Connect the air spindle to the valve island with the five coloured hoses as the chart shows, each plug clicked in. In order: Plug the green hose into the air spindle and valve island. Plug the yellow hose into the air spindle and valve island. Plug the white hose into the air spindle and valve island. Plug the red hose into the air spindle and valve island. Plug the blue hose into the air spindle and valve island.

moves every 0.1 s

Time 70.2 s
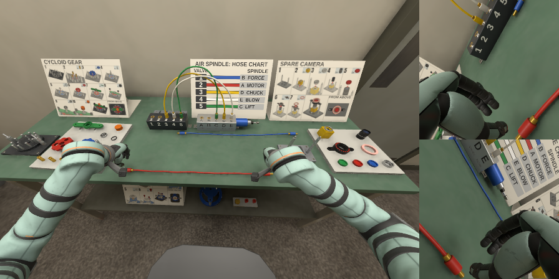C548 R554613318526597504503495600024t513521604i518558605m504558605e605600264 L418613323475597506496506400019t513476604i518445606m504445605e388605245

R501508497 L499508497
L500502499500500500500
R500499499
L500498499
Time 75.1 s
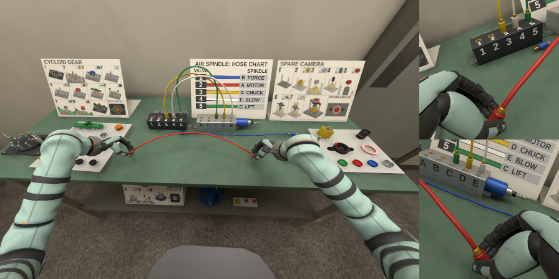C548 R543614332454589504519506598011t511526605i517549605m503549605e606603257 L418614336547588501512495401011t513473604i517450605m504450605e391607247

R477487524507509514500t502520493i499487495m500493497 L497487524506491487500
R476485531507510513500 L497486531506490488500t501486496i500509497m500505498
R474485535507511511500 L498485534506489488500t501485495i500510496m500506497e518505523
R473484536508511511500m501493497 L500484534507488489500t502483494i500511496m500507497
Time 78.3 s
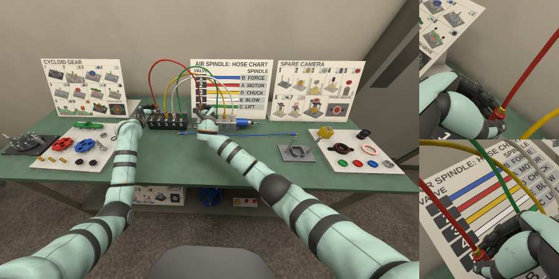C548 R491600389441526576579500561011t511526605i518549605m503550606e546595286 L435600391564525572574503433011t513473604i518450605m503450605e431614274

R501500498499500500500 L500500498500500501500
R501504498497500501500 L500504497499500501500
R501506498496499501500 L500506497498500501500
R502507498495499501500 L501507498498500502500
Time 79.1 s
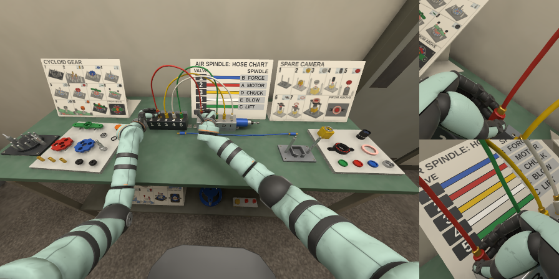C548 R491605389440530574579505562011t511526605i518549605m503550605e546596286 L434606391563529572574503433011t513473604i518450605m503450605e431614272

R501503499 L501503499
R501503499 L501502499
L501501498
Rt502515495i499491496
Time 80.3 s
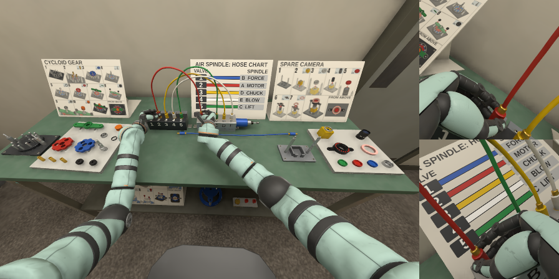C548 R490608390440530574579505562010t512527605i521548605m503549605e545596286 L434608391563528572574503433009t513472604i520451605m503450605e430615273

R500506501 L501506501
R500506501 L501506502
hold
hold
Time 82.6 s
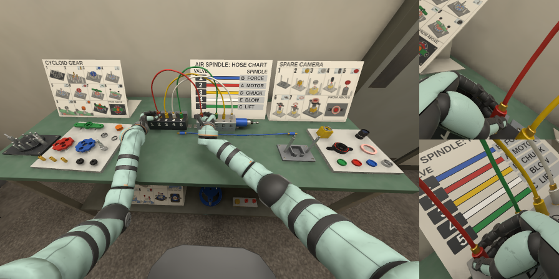C548 R490610391440530574579505562009t513528604i520549606m502550605e544595288 L434610393563528572574504433009t516472604i518450605m505451604e429615274

L502507501
L503509500
L504511500t497472487
L504511501498501500500t501471486i499520491
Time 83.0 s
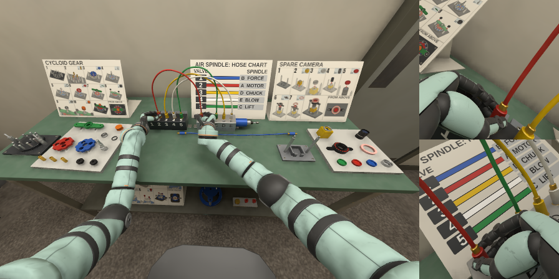C548 R490610391440530574579505562009t513528604i520549606m502550605e544595288 L434611392563528572574504433009t515472604i518450605m505450605e429615274

hold
hold
hold
R499503500 L502504500
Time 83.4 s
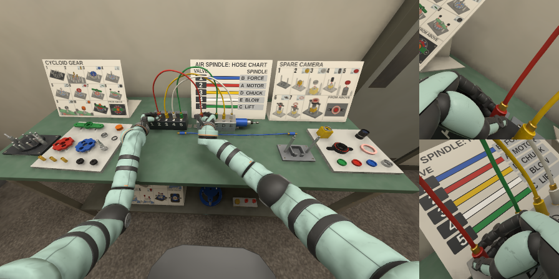C548 R490610391440530574579505562009t513528604i520549606m502550605e544595288 L434611392564528572574504433009t516471604i515449605m505450605e429615274

R499500500 L502501500
R500498499 L501498499
R501497499 L501496498
R501497499
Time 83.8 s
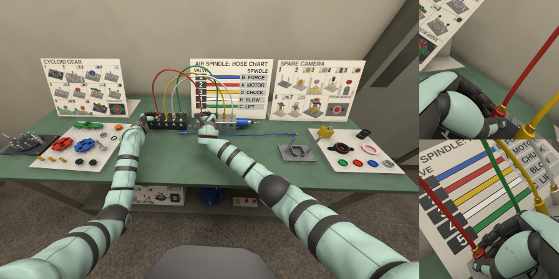C548 R491610389440530574579505562009t512527604i519549606m502550605e546596286 L434610391564529571574503433009t515471604i514449605m504450605e430615272

R501497498t505531485i497480490m502488495 L501497498
hold
Rt505528487i498481491m502489495
Rt503519493i499488495m501493497 Lt502478491i503517493m500508497
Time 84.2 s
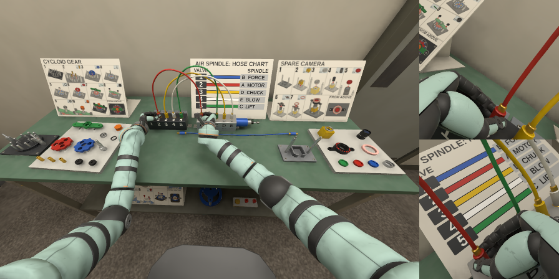C548 R491609389440530574579505562010t511527604i516549605m504550605e546596285 L434610390564529571574503433009t515471604i514449605m504450605e430615271

Rt501507498i501496499m500497499 Lt501492497i501506498m500503499
Rt501500500i502500500m499500500 Lt500501500i499500500m500499500
Rt501499500i501501500m499501500 Li497499500m500499500
Rt501499500i500502500m500502500 Lt500501500i499498500m500498500
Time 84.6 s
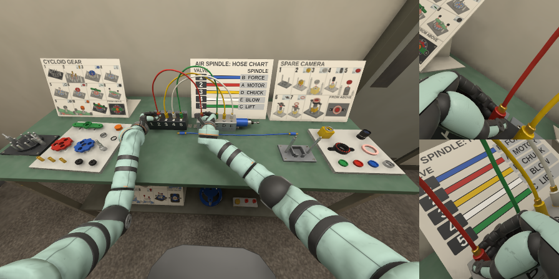C548 R491609389440530574579505562013t511525605i518551606m503551606e546596285 L434610390564529571574503433013t515473604i514447606m504448605e430615271

Rt501498500i500502500m500502500 Lt500502500i499498500m500498500
Rt501495499i500506499m500505499 Lt500505500i500496500m500495500
Rm500506499 Lt499505500i501496499m500496500
R501499499t500497500m500504500
Li502499500
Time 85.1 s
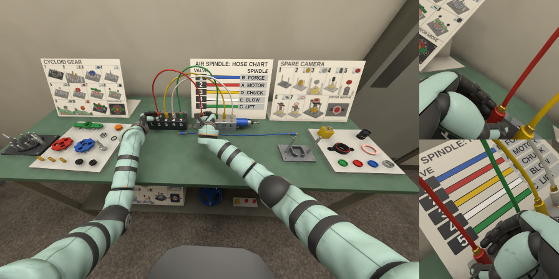C548 R491609389440530574579505562024t512521604i518557605m503558605e546596286 L434610391564529571574503433023t514478604i515443605m504443605e430615271

Lt499500500
Rt500501500 Li502500500
hold
Li501500500
hold
R502498498 L500498498
R506496493 L496496494
R511492487 L492492488
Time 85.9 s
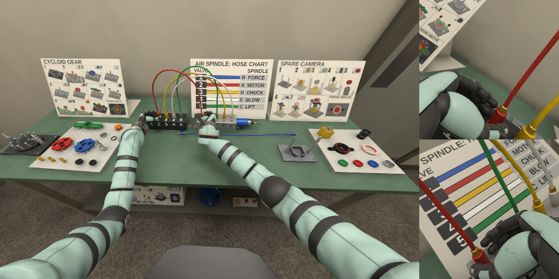C548 R492609388440530574579505562024t512521604i518557605m503558606e547597285 L433610389564529571574503433023t513478604i518443605m504443605e429615270

R517485480499499498500 L490485481499501503500
R524479474497497494500 L490479476497503507500
R534474472494494487500e539509494 L496476475495506514500m499500500
R542473473492492482500e545500499 L505475477492508519500
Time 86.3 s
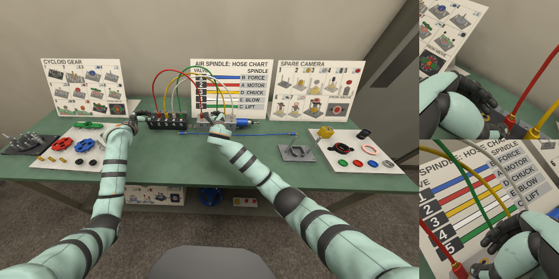C548 R502601378441541569576500565024t512521604i518557605m503558606e560604281 L430603380563539567570508429023t513478604i518443605m504443605e423617266

R548477480490490480500e546493501 L515476481491509520500
R554482487490490479500e546487503 L523478485491510521500
R557486492490490479500e546482504 L529482490491510521500
R558489496489490479500e545477503 L532486494491509521500
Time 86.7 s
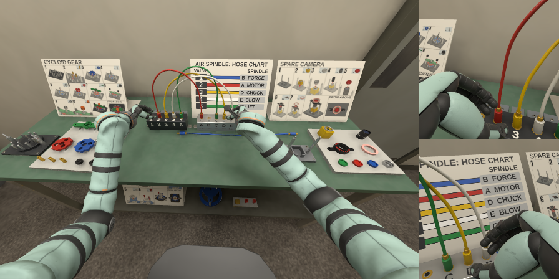C548 R525595371449567553564489576024t512521604i518558605m503558606e580600281 L438595373554566552556518419023t513478604i518443605m503443605e419613271

R558490499489490479500e542473502 L534489497491509522500
R558492500490491480500e539471500 L534492499491509522500
R558495501490491480500 L534496501491509521500
R558498502490491479500 L534500502491509521500
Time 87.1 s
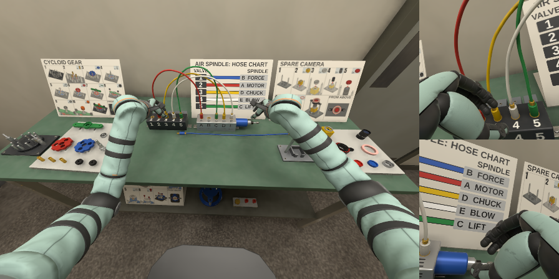C548 R551593370467588535548483586024t512521604i518558605m503558606e598588281 L452593373534587535538522410023t513478604i518443605m503443605e423606281

R557501502490491479500 L533505503491509521500
R556504502490491480500 L532509503491509520500
R554508503490491480500 L529514503491509520500
R553513503490491479500 L526519503491509521500
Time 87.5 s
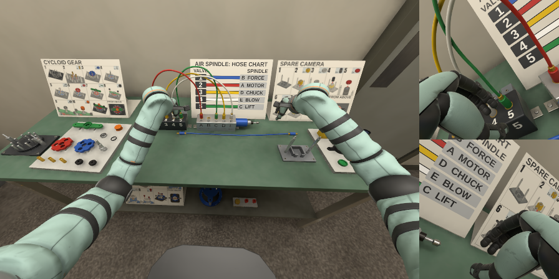C548 R577596371492598518530485594024t512521604i518558605m503558606e607579278 L465598374508598519518518403023t513478604i518443605m503443605e431599290

R550519502490491479500 L522523503491509521500
R546524502490491480500 L517525502491509520500
R536527502492492483500 L512524501493508516500
R525527501494494487500 L507520500495505512500
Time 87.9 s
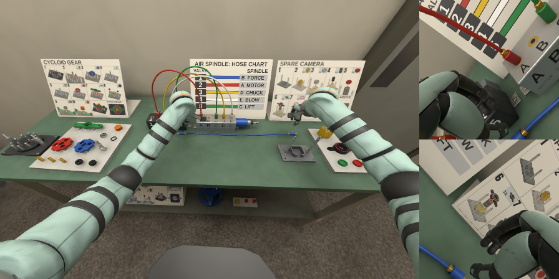C548 R597606372517598505515492599024t512521604i518558605m503558606e609576277 L472609375482598508503508400023t513478604i518443605m503443605e438594294

R515522500497497492500 L504514499497503506500
R508515499 L502509499
R503507499 L500504499
hold
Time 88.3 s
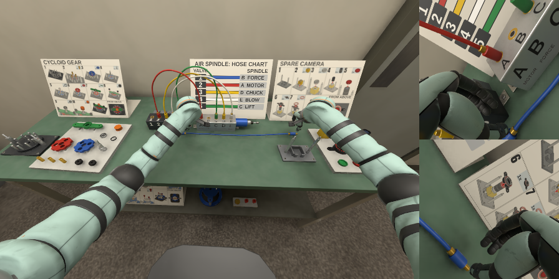C548 R603615373526596502510495599024t512521604i518558605m503558606e609578277 L474615375474596505499505400023t513478604i518443605m503443605e440594294

hold
hold
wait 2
R497498499 L498499499
L497499499
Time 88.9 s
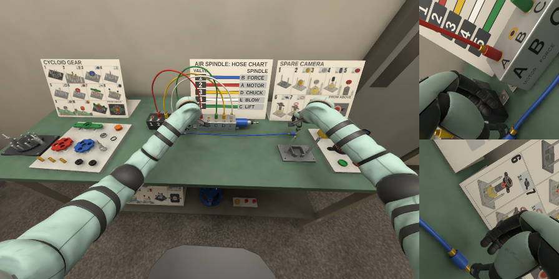C548 R603615373526596502510495599024t512521604i518558605m503558606e609578277 L474615375474597505499505400023t513478604i518443605m503443605e439594294

hold
hold
R498505500t500498500i500501500m500501499
R497512501
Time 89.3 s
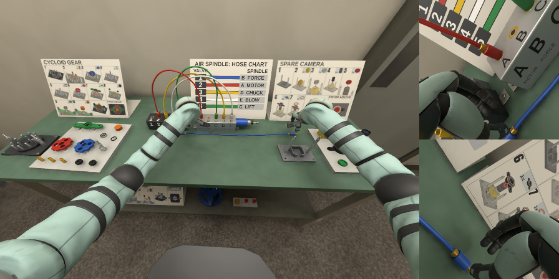C548 R603617373526596502510495599025t512521604i518558605m503558605e608579277 L473615376474597505499505400023t513478604i518443605m503443605e439594294

R497515500m500501500
R497515499
R498512499
R499509499
